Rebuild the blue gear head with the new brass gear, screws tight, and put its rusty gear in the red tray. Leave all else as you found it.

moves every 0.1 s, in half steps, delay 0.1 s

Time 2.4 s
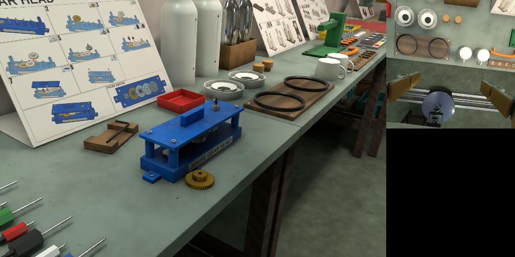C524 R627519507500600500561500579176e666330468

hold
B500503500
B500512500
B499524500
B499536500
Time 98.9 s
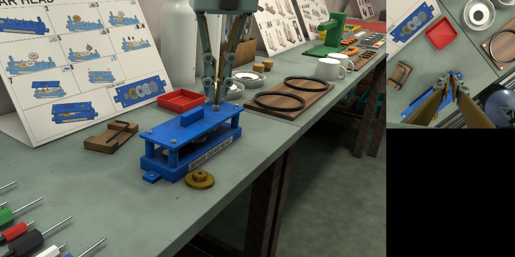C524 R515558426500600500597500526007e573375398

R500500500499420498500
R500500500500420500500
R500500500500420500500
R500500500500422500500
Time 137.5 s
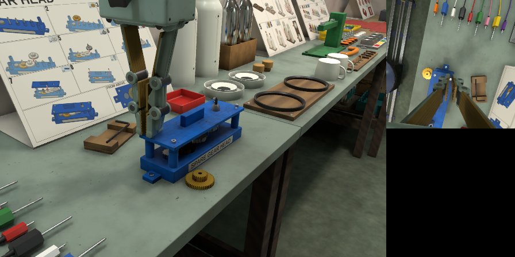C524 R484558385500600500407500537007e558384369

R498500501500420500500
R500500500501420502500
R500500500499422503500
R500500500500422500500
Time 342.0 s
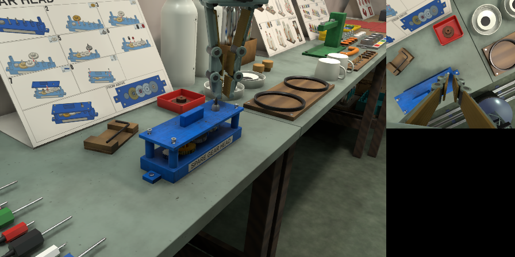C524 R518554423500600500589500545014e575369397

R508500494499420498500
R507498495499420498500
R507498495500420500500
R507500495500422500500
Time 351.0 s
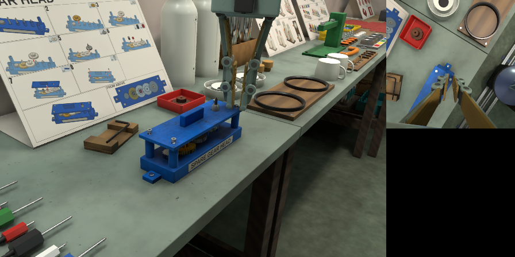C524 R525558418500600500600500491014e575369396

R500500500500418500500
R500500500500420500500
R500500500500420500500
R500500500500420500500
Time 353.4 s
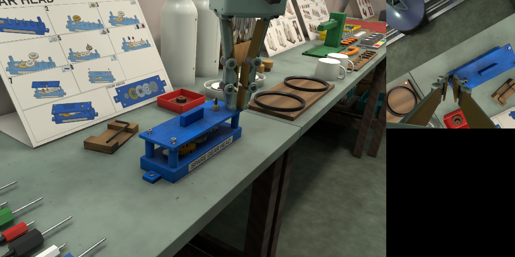C524 R525558418500600500410500457014e575369396

R500500500500440500500
R500500500500472500500
hold
R500500500500502500493
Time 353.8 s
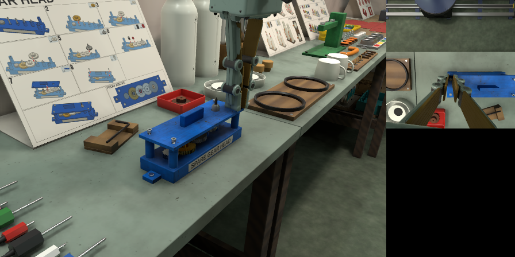C524 R525558418500600500431500428014e575369396

hold
hold
hold
hold
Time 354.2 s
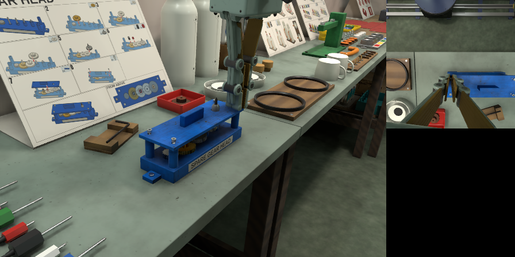C524 R525558418500600500430500429007e575369396

hold
R500500500500534500500
R500500500500568500500
R500500500500582500500
R500500500500582500500
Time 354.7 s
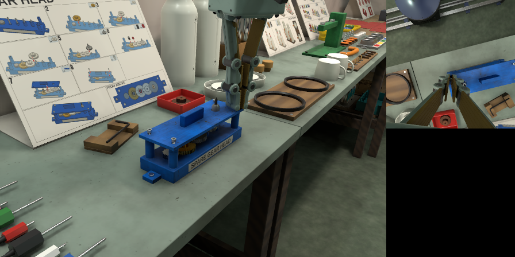C524 R525558418500600500407500462007e575369396

R500500500500580500500
R500500500500580500500
R500500500500580500500
R500500500500582500500
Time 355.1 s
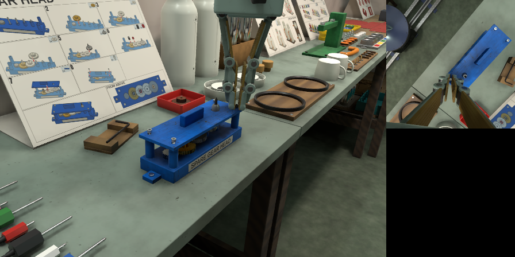C524 R525558418500600500402500522007e575369396

R500500500500582500500
R500500500500580500500
R500500500500580500500
R500500500500580500500
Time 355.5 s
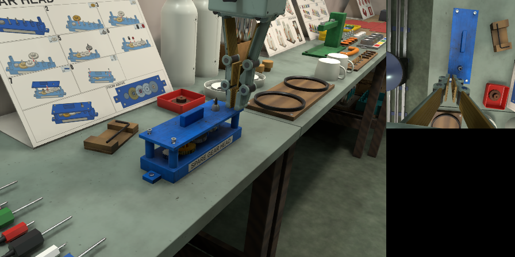C524 R525558418500600500433500574007e575369395

R500500500500582500500
R500500500500582500500
R500500500500580500500
R500500500498580501500
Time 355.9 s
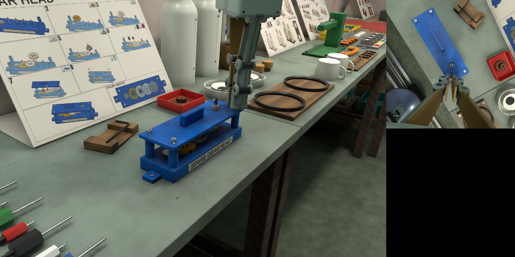C524 R525558418500600500488500599007e575369395

R500500500498580501500
R500500500500580500500
R500500500499580498500
R500500500499580498500
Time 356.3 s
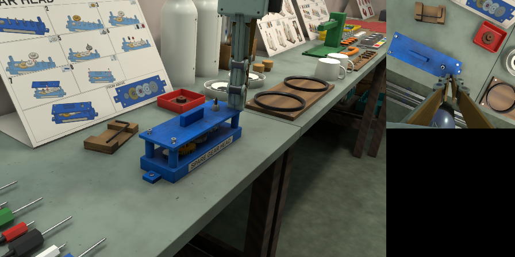C524 R525558418500600500547500588007e575369396

R500500500500580500500
R500500500501580502500
R500500500500582500500
R500500500500582500500
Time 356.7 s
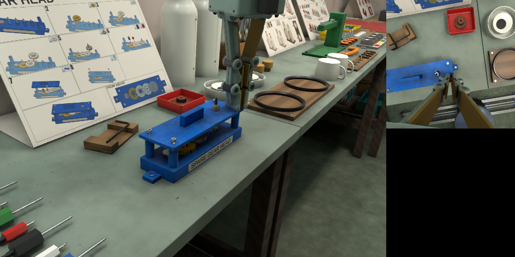C524 R525558418500600500589500545007e575369395

R500500500500580500500
R500500500498580501500
R500500500498580501500
R500500500500580500500
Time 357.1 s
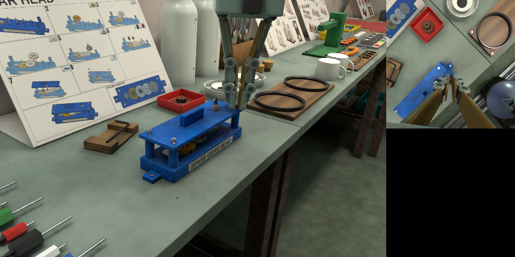C524 R525558418500600500599500485007e575369396

R500500500500580500500
R500500500500580500500
R500500500500582500500
R500500500500580500500
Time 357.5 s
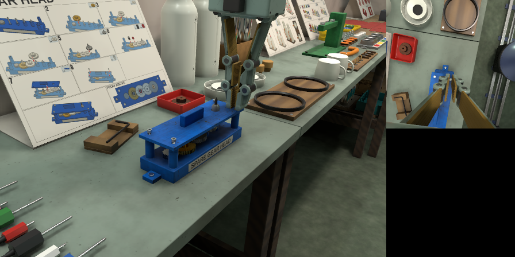C524 R525559418500600500572500431007e575369395

R500500500498580501500
R500498500498580501500
R500498500500580500500
R500498500502580499507
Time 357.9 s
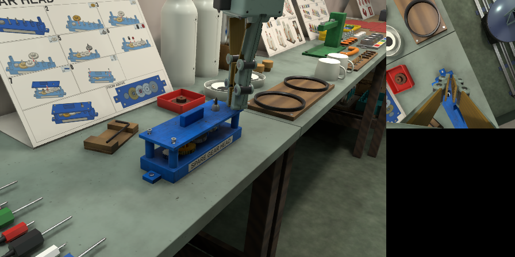C524 R525559418500600500519500402007e575369396

R500498500500560500500
hold
R500500500
R500502500500500500500
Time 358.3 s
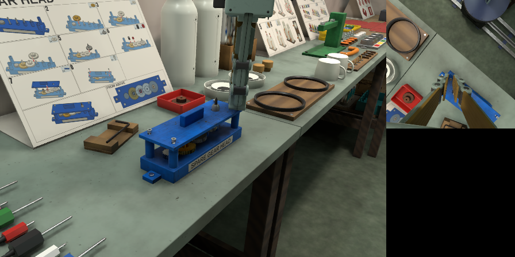C524 R525558418500600500492500400014e575369396

hold
R500500500
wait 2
R500500500500466500500
R500500500500432500500
